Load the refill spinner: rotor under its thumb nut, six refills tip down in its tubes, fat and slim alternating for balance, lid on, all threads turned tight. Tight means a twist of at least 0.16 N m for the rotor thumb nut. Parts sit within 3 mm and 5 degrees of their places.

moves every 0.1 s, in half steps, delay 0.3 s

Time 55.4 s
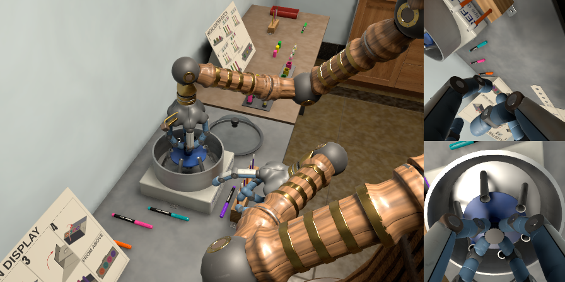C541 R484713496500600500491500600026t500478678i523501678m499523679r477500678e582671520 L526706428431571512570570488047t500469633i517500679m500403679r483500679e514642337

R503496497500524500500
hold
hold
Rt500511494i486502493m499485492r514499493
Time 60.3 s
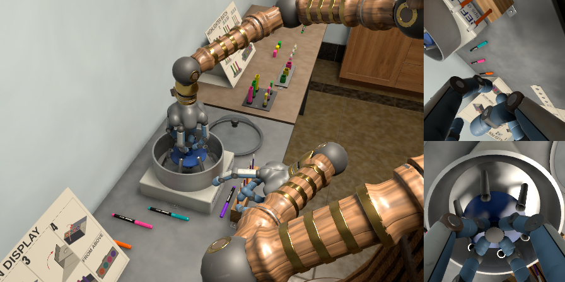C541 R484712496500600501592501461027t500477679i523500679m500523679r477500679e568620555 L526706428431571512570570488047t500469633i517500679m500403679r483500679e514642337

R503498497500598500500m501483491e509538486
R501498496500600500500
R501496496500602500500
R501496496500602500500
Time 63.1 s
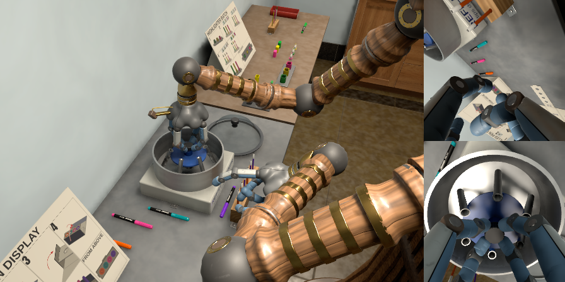C541 R484713496500600500550500587025t500478679i522500679m500523678r477500678e583676511 L526706428431571512570570488047t500470633i517500679m500403679r483500679e514642337

R503498499501468498500t500499499i502500499m500502499r498500499
R503498497501436498500t500498499i502500499m500502499r498501499e493480533
R503498497500406500500t500495499i505500500m500505500r495501500
R503498499500394500500t500495500i505500500r496500501e495468551
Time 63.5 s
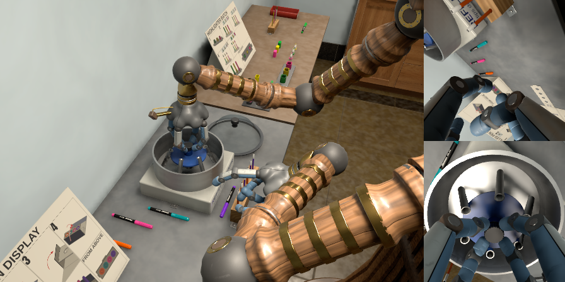C541 R484712496500600500542500591029t500476680i524500679m499524678r475500679e583676512 L526706428431571512570570488047t500470633i517500679m500403679r483500679e514642337

R501498498498392499500i503500500m501503501
R501498498498392499500t500499500e490460554
R501498498500392500500
R503496499500392500500e487454550
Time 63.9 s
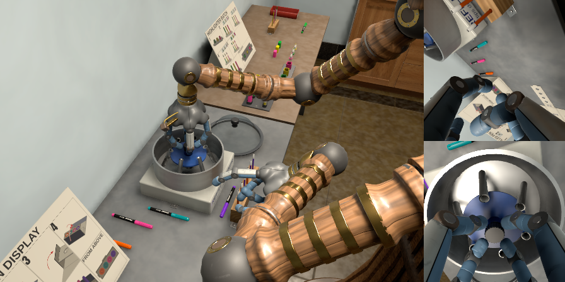C541 R485712496500600501474499596038t500471679i529500679m499529678r471500678e582671520 L526706428431571512570570488047t500469633i517500679m500403679r483500679e514642337

R503496497499392497500
R503496499499392497500e484450545
R501498498498392499500
R501496498500394500500e484448539
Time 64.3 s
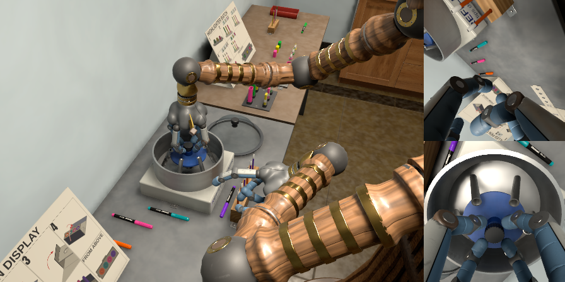C541 R485712496500600501411499546039t500470679i529500679m500529679r471500679e581662532 L526706428431571512570570488047t500470633i517500679m500403679r483500679e514642337

R503496497500396500500
R503496499498396499500
R501498498498398499500e481450529
R501498498500398500500
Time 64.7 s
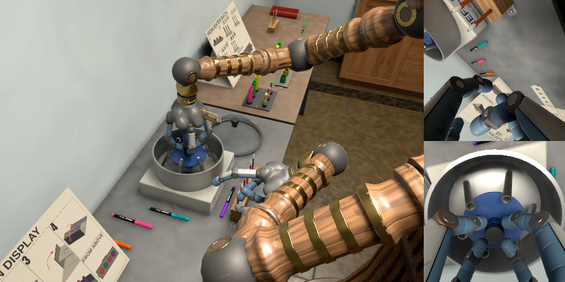C541 R485712496500600501406500466039t500470679i529500679m500529679r471500679e578651541 L526706428431571512570570488047t500470633i517500679m500403679r483500679e514642337

R503498499500396500500
R503496497500398500500
R503496497500400500500e479452518
R501498496500402500500
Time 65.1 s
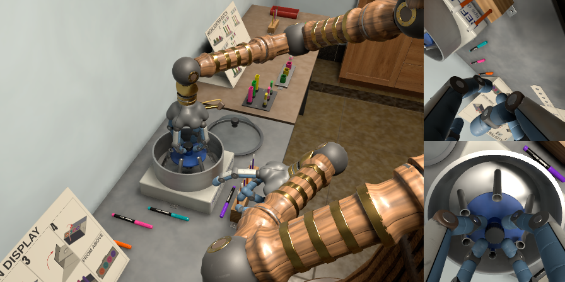C541 R485713496500600501458501409039t500470679i529500679m500529679r471500679e575640548 L526706428431571512570570488047t500469633i517500679m500403679r483500679e514642337

R501498498500402500500
R501496498500402500500
R503496499500402500500e480458508
R503498499500402500500
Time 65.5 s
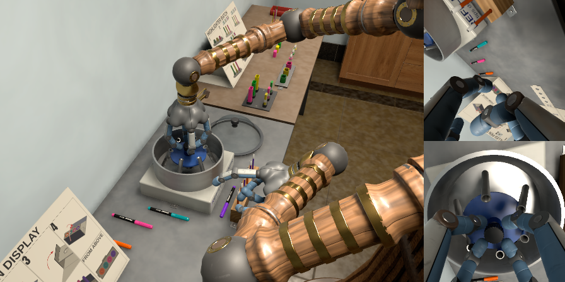C541 R485713496500600501532501405039t500470679i529500679m500529679r471500679e572630553 L526706428431571512570570488047t500470633i517500679m500403679r483500679e514642337

R503498499500402500500
R503498497500406500500
R501496496500440500500
R501498498500478500500
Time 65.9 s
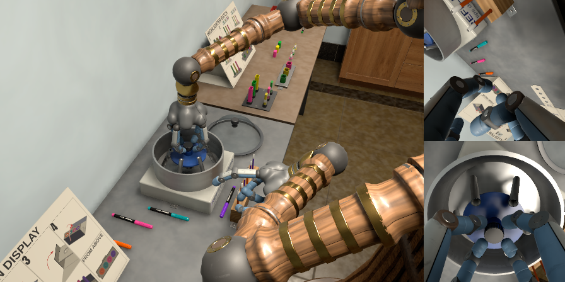C541 R485713496500600501588501453039t500470679i529500679m500529679r471500679e569621555 L526706428431571512570570488047t500470633i517500679m500403679r483500679e514642337

hold
R503496499
Rt500502500i499500500m500498500r502500500
Rt500504500i496500500m500496500r504500500
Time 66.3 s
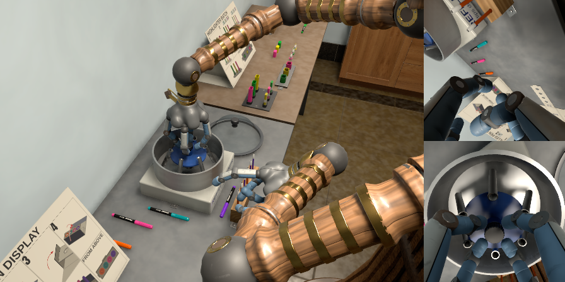C541 R484713496500600500599500489039t500470679i529500679m500529679r471500679e567617556 L526706428431571512570570488047t500469633i517500679m500403679r483500679e514642337

Rt500504500m500495500
R501498498500502500500t500504500i496500500m500495500r505500500
Rt500504500i495500500m500495500r505500500
R503498497t500504500m500495500r502500500
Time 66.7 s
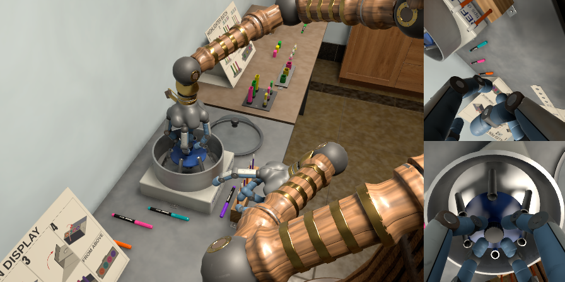C541 R485712496500600500599500488035t500473679i528500679m500527679r473500679e567617556 L526706428431571512570570488047t500470633i517500679m500403679r483500679e514642337

R503498497500502500500t500499500i498500500m499500500r499500500
R503500499500514500500t500505497i494500496m499493496r508500496
R503500499500530500500t500510495i487500493m499486493r515500493e496508494
R503500497500558500500t500510495m500486493r515500493
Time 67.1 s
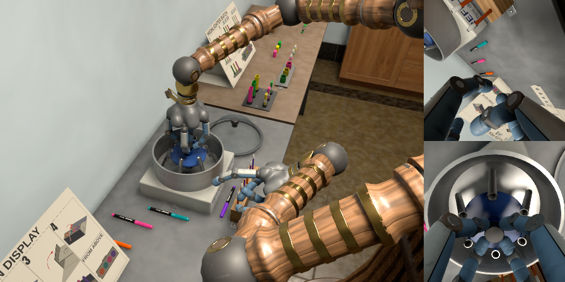C541 R485712496500600500599500487029t500476680i524500679m500524680r476500679e567617556 L526706428431571512570570488047t500470633i517500679m500403679r483500679e514642337

R501498496500584500500t500510495i487500493m500486492r516500492
R503498499500596500500t500511494i485500492m499484491r517500491
R503498499500598500500t500512493i483501491m499482490r519499490e507536487
R503498499502600501500
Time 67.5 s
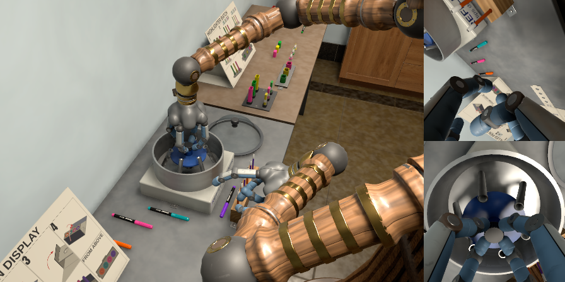C541 R485712496500600500589500455027t500476678i523500678m501523679r477500679e568619555 L526706428431571512570570488047t500469633i517500679m500403679r483500679e514642337

R503498499502600501500t500512494
R501498498500598500500
R501498498500598500500e507538481
R503498499500598500500
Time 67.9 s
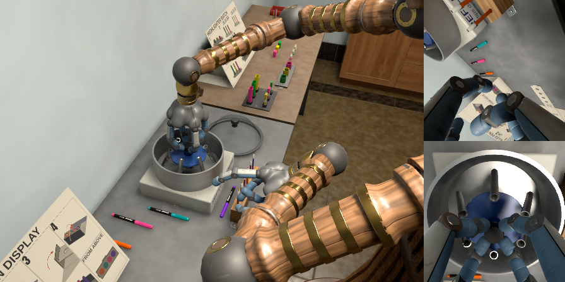C541 R485713496500600500535500406026t500477678i523500678m500523678r477500679e571628553 L526706428431571512570570488047t500470633i517500679m500403679r483500679e514642337

R503498499500600500500
R503498499500602500500
R503498497502604501500e505542472
R503498497503604499500i483498491
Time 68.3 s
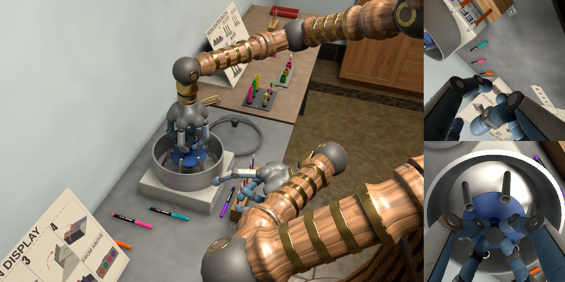C541 R485713496500600500461500408026t500477678i523501678m500523678r477500679e574637550 L526706428431571512570570488047t500470633i517500679m500403679r483500679e514642337

R503498497500602500500
R503496499500602500500e507546462
R503496499500604500500
R503498497502608501500e504544457
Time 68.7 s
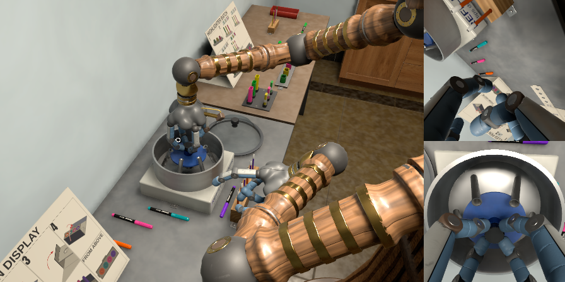C541 R484713496500600500407500463026t500477678i523501678m500523678r477500679e577648544 L526706428431571512570570488047t500469633i517500679m500403679r483500679e514642337

R503496497502608501500
R503496497500608500500e504540453
R503498497500608500500
R503496497502608501500e501536449
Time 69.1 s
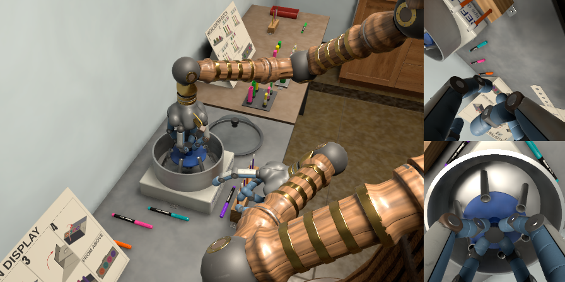C541 R484713496500600500409500541026t500477678i523500678m500523678r477500678e580659535 L526706428431571512570570488047t500470633i517500679m500403679r483500679e514642337

R503496497502608501500
R501496496502608501500e498530451
R501496496502608501500
R501496496502606501500e496524456
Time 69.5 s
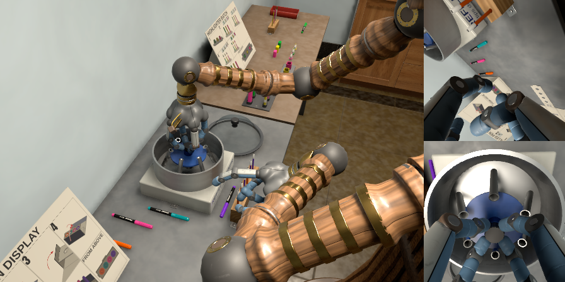C541 R485713496500600500468500595026t500477678i523500678m501523678r478500678e582668524 L526706428431571512570570488047t500470633i517500679m500403679r483500679e514642337

R503496499502572501500t500511495i484504492m495484492r516497492
R501496498502528501500t500510495i486507493m492487493r513495493
Ri485509492m491486493r513493493
Rt500511494i483509491m490484492r516492491
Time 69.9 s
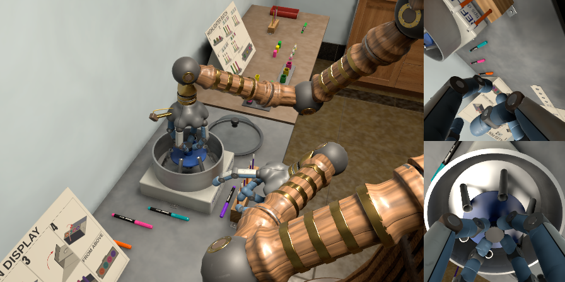C541 R485713496500600500545500589025t500477678i523495678m505522678r479504678e582675513 L526706428431571512570570488047t500469633i517500679m500403679r483500679e514642337

Rt500512494i482509491m490483491r517491491
Rr517491490
Rr517491490
Ri483509490
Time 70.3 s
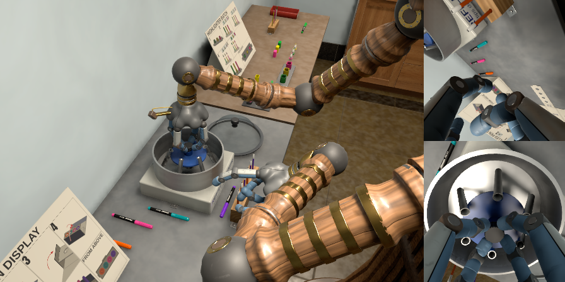C541 R485713496500600500549500587025t500477678i523497678m504522678r478503678e582675512 L526706428431571512570570488047t500470633i517500679m500403679r483500679e514642337

R503494499
Ri483510490m490483490r518490490
hold
hold
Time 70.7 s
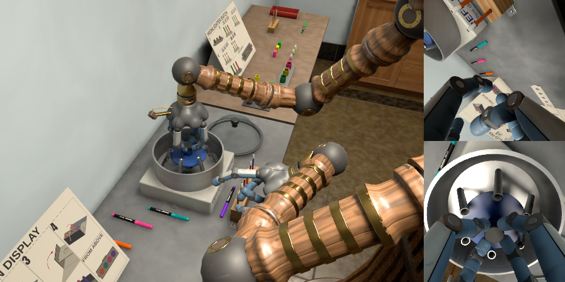C541 R485713496500600500549500587025t500477678i523497678m503522678r478502678e582675512 L526706428431571512570570488047t500470633i517500679m500403679r483500679e514642337

R503496499500516500500
R503496497500532500500
R503494497502542501500t501512493i484510491m491483491r519490489
R501494496502542501500
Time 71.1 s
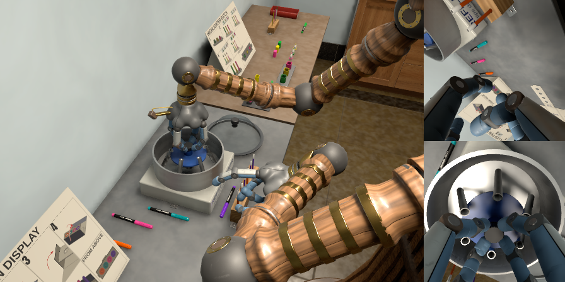C541 R485713496500600500550500587026t500477678i522499678m502522678r477501679e582675512 L526706428431571512570570488047t500469633i517500679m500403679r483500679e514642337

R501496498500528500500
Ri483510490r517489490
hold
hold
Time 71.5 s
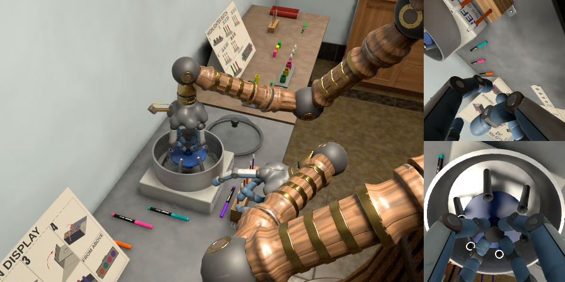C541 R485713496500600500571500570026t500477678i523499678m501522678r478501678e582677508 L526706428431571512570570488047t500470633i517500679m500403679r483500679e514642337

Rt500509495i487508493m493487493r513496493
R501496498501502503500t500503499i495503498m498496498r505497498e497496508
R501498498501490503500t500499500i501500500m500501500r499500500
R501498498499474502500t500498500m500501500r499499500
R501500498500450500500t500498500i502500500m500501500r499499500
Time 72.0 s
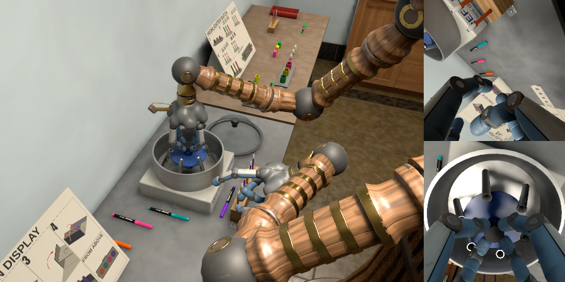C541 R485713496501600500572500569026t500477678i523499678m502522678r478501678e582677508 L526706428431571512570570488047t500470633i517500679m500403679r483500679e514642337

R501500498500430500500t500498500i503500500m500502500r498499500e497482533
R503498499500422500500t500497500i504500500m500503499r497500499
R503498499500426500500t500498500i502500500
R503498499500454500500
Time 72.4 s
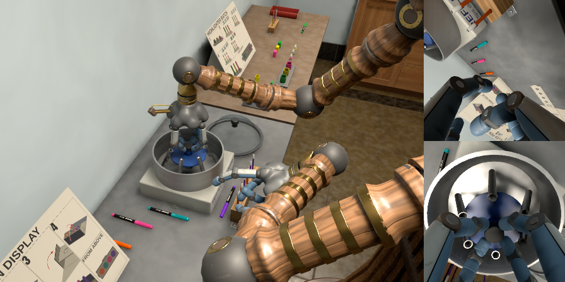C541 R484713496499600500555500583030t500475678i524499678m501524679r476501679e582676511 L526706428431571512570570488047t500469633i517500679m500403679r483500679e514642337

Rt500499500i501501500m499502500r498499500
Rm499502501r498499501
hold
Ri501500501
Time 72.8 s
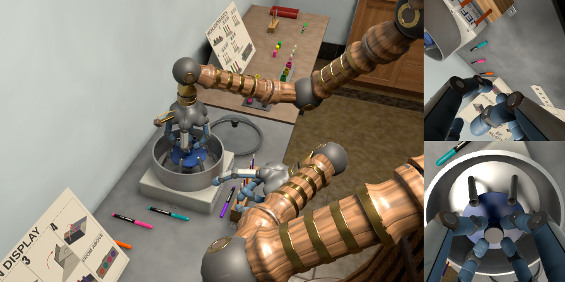C541 R484713496499600501508500600035t500472678i527499678m501527678r473501678e582673517 L526706428431571512570570488047t500470633i517500679m500403679r483500679e514642337

Rt500499500
hold
R503500497
hold
hold
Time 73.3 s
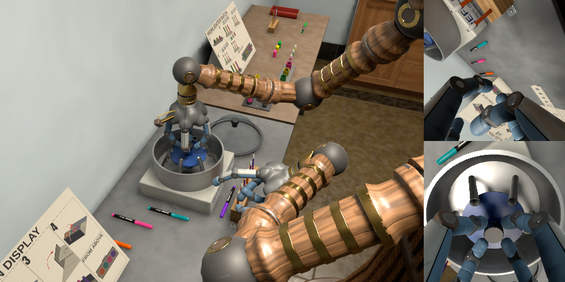C541 R484713496499600500508500600038t500471678i529500679m501529679r471500679e583673517 L526706428431571512570570488047t500470633i517500679m500403679r483500679e514642337

hold
Rt500502501i497500500m499498500r503500500
Rt500504501i494500500m499495500r505500500
Rt500504500
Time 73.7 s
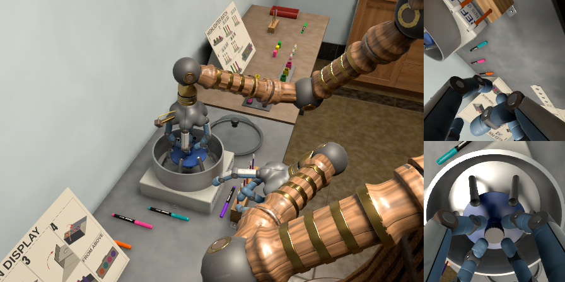C541 R485713496499600500508500600038t500471678i529500679m501529679r471500679e583673517 L526706428431571512570570488047t500470633i517500679m500403679r483500679e514642337

R501498498500502500500t500506500i494500500m500495500r505500500
Rt500506500i494500500m500495500r505500500
R503498497500504500500t500503500i499500499m500495500r501500500
R503498499500516500500t500503498i494500497m500495498r506499497e496498501
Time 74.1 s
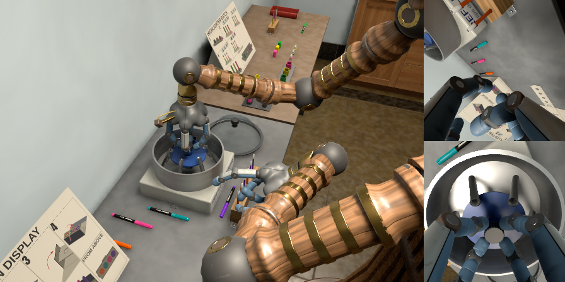C541 R484713496499600500509500600031t500474679i524500679m500525679r475500679e583673517 L526706428431571512570570488047t500469633i517500679m500403679r483500679e514642337

R503500499500530500500t500508495i486500492m500488493r513499493
R501498498500548500500t500513492i479501489m499481489r519499489
R501498496500558500500t500514492i479502488m498482489r519498489
R503498499502538501500i480504489m496482490
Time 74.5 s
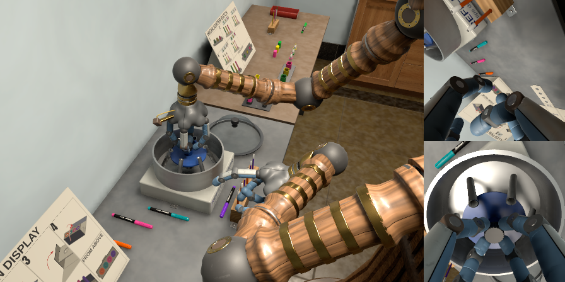C541 R484713496500600500517500598027t500476680i523499680m501523680r476501679e583673516 L526706428431571512570570488047t500470633i517500679m500403679r483500679e514642337

R503496499502514501500i480507489m493482490r518493491
Ri481509489m492482490r518491490
Ri481510489m491482490r518490490
Rm490482490r518489490
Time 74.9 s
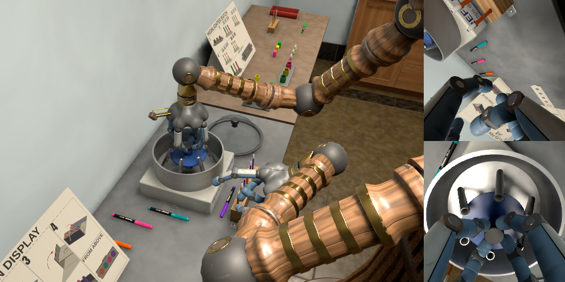C541 R484713496500600500546500589025t500477678i522495679m505522678r478505678e583676512 L526706428431571512570570488047t500470633i517500679m500403679r483500679e514642337

Ri481511490r518488490
Rt500506497i490504496m496491496r509496496
Rt500501500i500499500m501500500r500501500
Rt500499500i501500500m500501500r499500500
Rt500499500i501501500m500502500r498500500
Rt500498499i502501499m499502499r498499499
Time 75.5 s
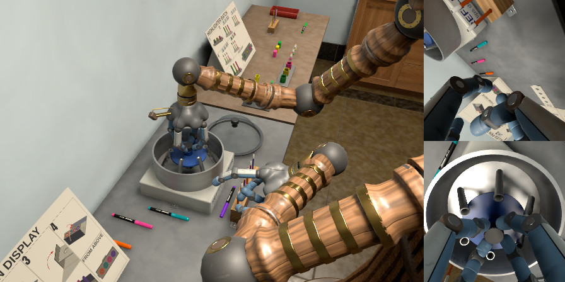C541 R484713496500600500546500589026t500477679i522495679m505522678r477505678e583676512 L526706428431571512570570488047t500470633i517500679m500403679r483500679e514642337

Rt500498499i502501499m499503499r497499499
Rt500495499i506503499m497505500r495498500
Rt500496500i505504500m497505501r496497501
Ri504504501m497503501r497496501
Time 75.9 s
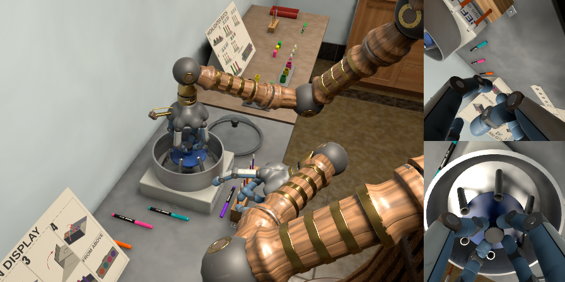C541 R485713496500600500547500588031t500474679i524494679m505525678r475505678e583676511 L526706428431571512570570488047t500469633i517500679m500403679r483500679e514642337

Rm498502501
R501492496i501502500m498501500r499498500 L502498501
R501480496i500501500e490490511 L504500508
R503468499502498501500e489484519 L507500515
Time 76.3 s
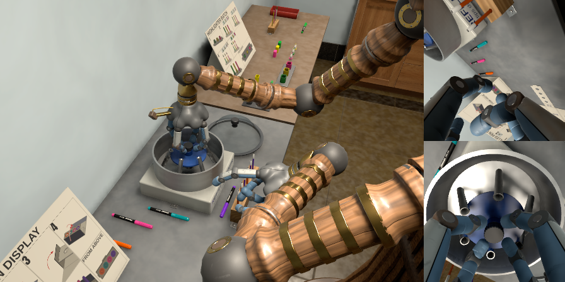C541 R485713496500600500547500588039t500470678i529499679m502529679r471502679e583676511 L526706428431571512570570488047t500470633i517500679m500403679r483500679e514642337

R503458499503494503500e487476531 L508498520
R506452502505486504500e491470544 L510498525
R511452506508476507500e498472548 L513500536
R518458515512472508500e512476551 L515500543
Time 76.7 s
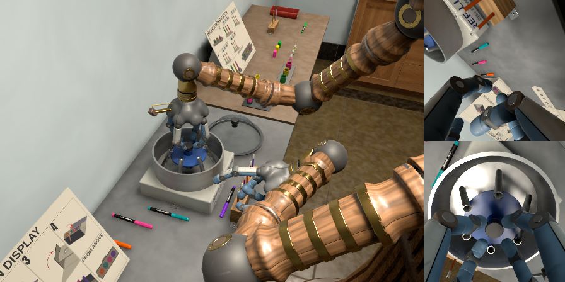C541 R485708496499600501546499589040t500470678i530500679m500530679r470501679e582674513 L526706431431571512570570488047t500470633i517500679m500403679r483500679e515643339

R526466522514470509500e524474557 L515498548
R534476531514468509500e538468566 L516500550
R541488540512468508500e553460580 L518500553
R546496546512470508500e563452586 L518500553
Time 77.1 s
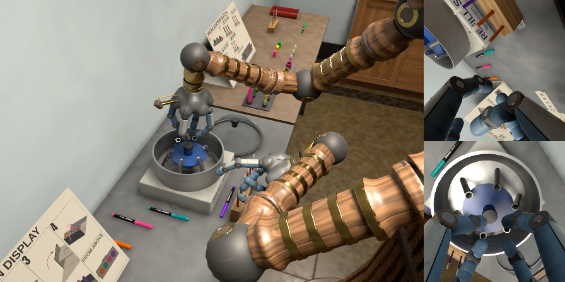C541 R487699499492599508529494595040t500470678i530500679m500530679r470500679e583669523 L528706440431571512570570488047t500469633i517500679m500403679r483500679e516646347

R547498548514470509500e570460571 L517500555
R549500547514470509500e578474550 L517502555
R549500547513470507500e583480542 L516502552
R550500551514470507500e587478537 L516502552
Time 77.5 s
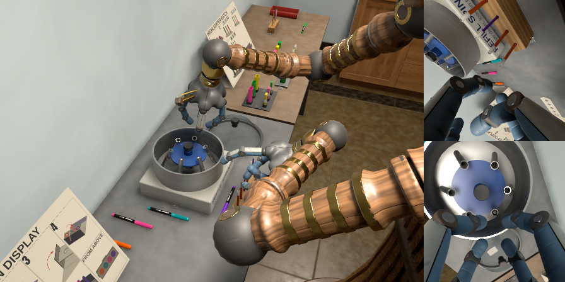C541 R495697509482597516507485599040t500470678i530500679m500530679r470500679e595661540 L532706452431571511570570488047t500470633i517500679m500403679r483500679e519649359

R551502554516470508500e592474534 L518504553
R553504555517470506500e593468532 L518504553
R553506555517470506500e594460529 L518504553
R554508557520472505500e597456525 L518504553501502503500
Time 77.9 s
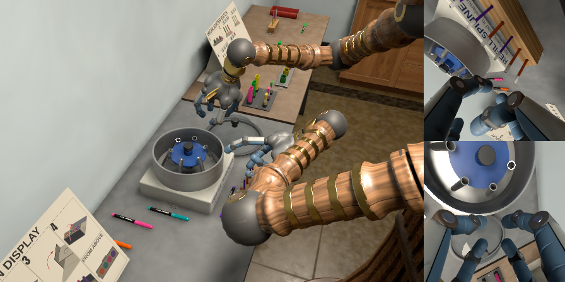C541 R505697520471593521485474595040t500470678i530500679m500530679r470500679e614656550 L535707464431571511570570488047t500470633i517500679m500403679r483500679e523651371

R558510558521474505500e598452522 L518504553
R560512559522474503500 L516504552
R558514558522474503500 L514506550e520496547
R555518555522474503500e580428520 L514506545e518492545
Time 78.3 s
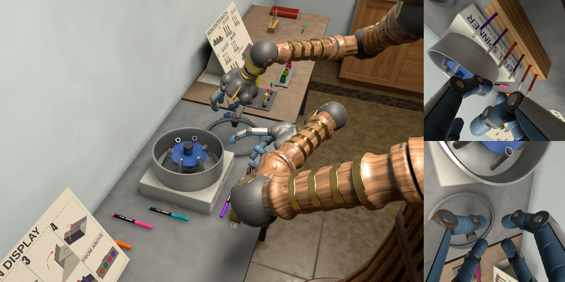C541 R517699534461588527466459585040t500470678i530500679m500530679r470500679e636647557 L538709477430570511569571488047t500469633i517500679m500403679r483500679e528651382

R549524549520476503500e555400536 L511504540e518494538
R545526547520478503500e532386541 L512504534e519496532
R545534547520476503500e522392535 L510502527e516496527
R547540546522474503500e519410526 L507502522e512498521
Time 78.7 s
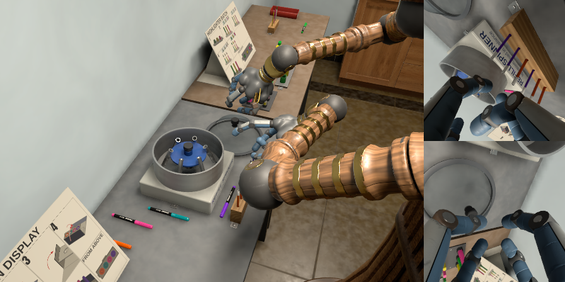C541 R528703547453582533452445568040t500470678i530500679m500530679r470500679e656635560 L541710488430570511569571488047t500470633i517500679m500403679r483500679e532650393

R544542543520476505500e514434515 L507500517e509498518
R538540537518480504500e507458509 L507500511
R527530524512486502500e502476505 L504500506
R517518512508490501500e499490502
